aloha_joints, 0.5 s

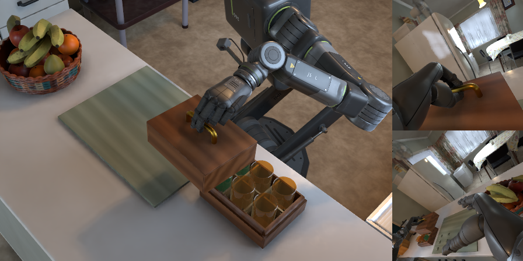R joints 75 51 -18 113 -78 63 -100, 455 -131 302, -14 97 -19, 99 14 -2, 96, tips 15 -12 123, 21 106 124, 4 106 125, -13 107 122, -28 104 102. L joints 138 91 -99 121 48 -67 63, 503 473 210, 62 12 -78, -68 -42 -60, 0, tips 15 -40 124, 24 -49 125, 7 -48 124, -10 -43 56, -22 -42 51. Torso joints 182. Base. Camera 868 1167 1039, -31 -60 -73, -90 44 2
[2.417, 1.590, -1.722, 2.104, 0.831, -1.165, 1.096, 0.00, 0.015, -0.040, 0.124, 0.024, -0.049, 0.125, 0.007, -0.048, 0.124, -0.010, -0.043, 0.056, -0.022, -0.042, 0.051, 1.310, 0.882, -0.318, 1.968, -1.368, 1.107, -1.740, 1.00, 0.015, -0.012, 0.123, 0.021, 0.106, 0.124, 0.004, 0.106, 0.125, -0.013, 0.107, 0.122, -0.028, 0.104, 0.102, 0.182, 0.000, 0.000, 0.000]

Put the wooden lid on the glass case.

[2.544, 1.859, -1.647, 2.005, 1.073, -1.117, 0.641, 0.00, 0.017, -0.053, 0.119, 0.022, -0.044, 0.123, 0.005, -0.043, 0.121, -0.010, -0.044, 0.056, -0.022, -0.042, 0.051, 1.311, 0.882, -0.319, 1.968, -1.368, 1.108, -1.740, 1.00, 0.015, -0.012, 0.123, 0.021, 0.106, 0.124, 0.004, 0.106, 0.125, -0.013, 0.107, 0.122, -0.028, 0.104, 0.102, 0.182, 0.000, 0.000, 0.000]
